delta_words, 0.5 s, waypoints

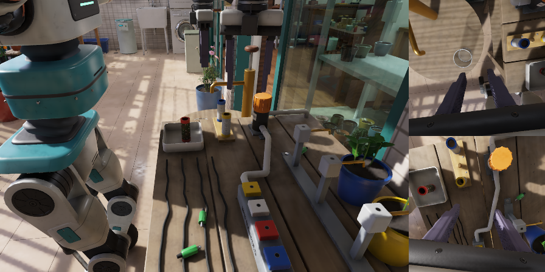R 102 210 591, 1 100 0, 97 -1 -24, 72. L -4 227 883, 0 100 0, 9 0 -100, 44. Camera 401, -1 52 86, 100 1 0

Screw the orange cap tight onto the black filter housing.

R left 5 up 1 near 8 ccw 1 L right 1
